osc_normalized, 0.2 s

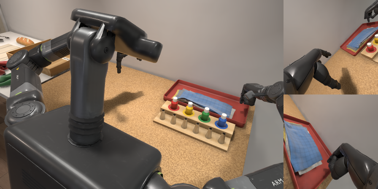R 749 -246 871, 26 19 -95, 76 57 32, 0, tips 21 44 80, 18 48 124, 6 43 74, -10 40 66, -22 39 60. L 542 227 1002, 25 -7 -97, -93 25 -26, 96, tips 15 12 123, 24 -104 125, 6 -106 125, -10 -40 66, -22 -39 60. Base. Camera -101 -238 1380, 70 43 -56, 54 -84 3

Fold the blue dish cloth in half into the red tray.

[-0.045, -0.037, 0.167, 0.007, 0.014, -0.060, 1.00, 0.000, 0.000, 0.000, 0.000, 0.000, 0.000, 0.000, 0.000, 0.000, 0.000, 0.000, 0.000, 0.000, 0.000, 0.000, 0.000, 0.000, 0.000, 0.000, 0.000, 0.000, -1.00, 0.000, 0.000, 0.000, 0.000, 0.000, 0.000, 0.000, 0.000, 0.000, 0.000, 0.000, 0.000, 0.000, 0.000, 0.000, 0.000, 0.000, 0.000]
